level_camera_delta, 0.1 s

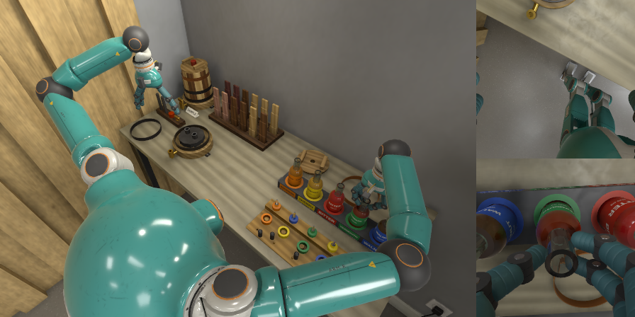R 376 756 503, -1 100 2, -71 -2 70, 18, tips 0 -16 145, 12 22 147, -12 16 147. L -307 554 788, 0 100 0, 94 0 -33, 126, tips 0 75 145, 12 -74 147, -12 -74 147. Base. Camera 1726, -4 72 69, 100 5 0

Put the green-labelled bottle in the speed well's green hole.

R499498499500500500512t500491500i500508500m500509500 L500500500
